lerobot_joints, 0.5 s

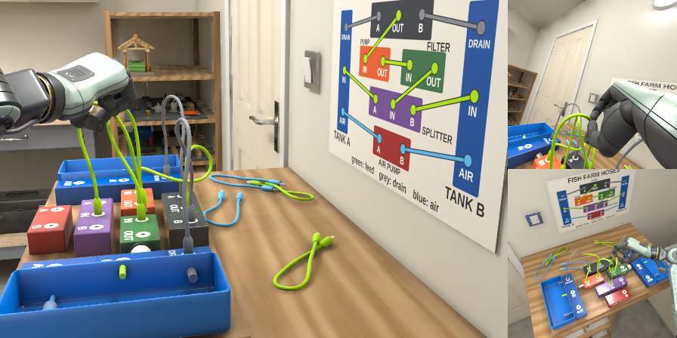R joints 19 19 107 72 -75 -29, 662 64 236, 32 71 -63, 66 31 69, 0, tips 22 46 130, 25 63 132, 8 54 75, -14 52 67. Torso joints 699. Base. Camera 682 -835 371, 22 94 -25, 97 -23 0
{"j1.pos": 18.7, "j2.pos": 18.5, "j3.pos": 107.3, "j4.pos": 72.3, "j5.pos": -75.2, "j6.pos": -29.4, "grip.pos": 0, "thumb_x.pos": 22.3, "thumb_y.pos": 46.1, "thumb_z.pos": 129.7, "index_x.pos": 24.9, "index_y.pos": 63.5, "index_z.pos": 131.7, "middle_x.pos": 8.2, "middle_y.pos": 54.3, "middle_z.pos": 75.4, "ring_x.pos": -13.5, "ring_y.pos": 51.7, "ring_z.pos": 67.1, "t1.pos": 699.2, "forward.pos": 0.0, "left.pos": 0.0, "turn_left.pos": 0.0}

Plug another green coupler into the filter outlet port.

{"j1.pos": 18.7, "j2.pos": 18.0, "j3.pos": 104.9, "j4.pos": 76.8, "j5.pos": -71.6, "j6.pos": -38.8, "grip.pos": 0, "thumb_x.pos": 26.6, "thumb_y.pos": 71.9, "thumb_z.pos": 111.7, "index_x.pos": 31.1, "index_y.pos": 39.6, "index_z.pos": 112.6, "middle_x.pos": 8.2, "middle_y.pos": 53.6, "middle_z.pos": 75.8, "ring_x.pos": -13.5, "ring_y.pos": 51.6, "ring_z.pos": 67.3, "t1.pos": 699.2, "forward.pos": -0.2, "left.pos": 0.0, "turn_left.pos": 0.0}
